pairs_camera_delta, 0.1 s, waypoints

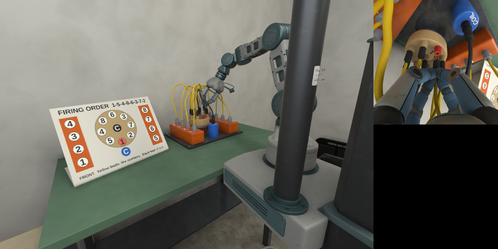R 113 -131 1000, -45 81 39, -76 -11 -64, 4, tips 0 -9 159, 9 0 161, 0 14 158, -14 0 158. Base. Camera 355, -5 -96 -27

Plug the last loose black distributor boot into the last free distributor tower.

position x=+0 y=+7 z=+1 rotation rx=+0.3 ry=-0.7 rz=+3.1 grip=-4 thumb thumb_x=+0 thumb_y=+10 thumb_z=-5 index index_x=-15 index_y=+0 index_z=-8 middle middle_x=+0 middle_y=-9 middle_z=-5 ring ring_x=+9 ring_y=+0 ring_z=-5 | base forward=+1 left=+0 turn_left=+0.0
